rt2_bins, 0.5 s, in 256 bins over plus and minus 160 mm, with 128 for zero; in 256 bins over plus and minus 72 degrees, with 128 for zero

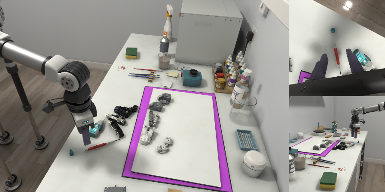R 785 -369 67, 0 0 -100, -62 79 0, 45. Camera 1045 -841 611, -12 79 -60, 98 17 3

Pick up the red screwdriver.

0 128 126 126 128 128 125 214
